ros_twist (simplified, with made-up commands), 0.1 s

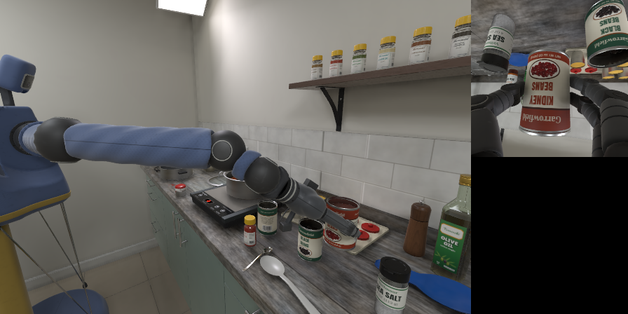R 237 -1418 179, 60 -55 -58, 67 74 0, 65, tips 0 -48 176, 15 40 178, -15 39 178. Base. Camera -324 -1437 468, 85 48 -22, 49 -87 -3

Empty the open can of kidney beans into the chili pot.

twist: {linear: {x: 0.117, y: 0.163, z: 0.072}, angular: {x: 0.00, y: 0.00, z: 0.00}}
gripper: {position: 0.050}
thumb: {thumb_x: 0.000, thumb_y: 0.000, thumb_z: 0.000}
index: {index_x: 0.000, index_y: 0.000, index_z: 0.000}
middle: {middle_x: 0.000, middle_y: 0.000, middle_z: 0.000}
cmd_vel: {linear: {x: 0.000, y: 0.000}, angular: {z: 0.00}}
